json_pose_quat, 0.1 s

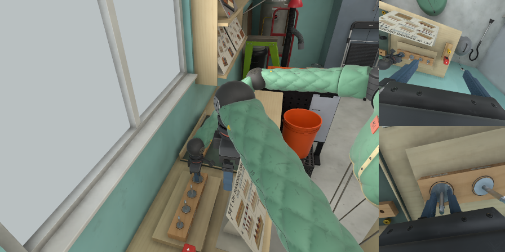R 823 -59 92, 0 0 -100, 0 100 0, 26. L 619 318 584, 0 0 -100, 0 100 0, 110. Base. Camera 581 770 1058, 25 -77 -59, -96 -26 -6
{"right": {"position": [0.823, -0.059, 0.092], "rotation": [0.000, -0.001, -1.000, 0.001], "gripper": 0.026}, "left": {"position": [0.619, 0.318, 0.584], "rotation": [0.001, 0.000, -1.000, 0.000], "gripper": 0.110}, "base": [0.000, 0.000, 0.000]}

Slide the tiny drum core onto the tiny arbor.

{"right": {"position": [0.823, -0.059, 0.101]}, "left": {"rotation": [0.002, 0.000, -1.000, -0.001]}}
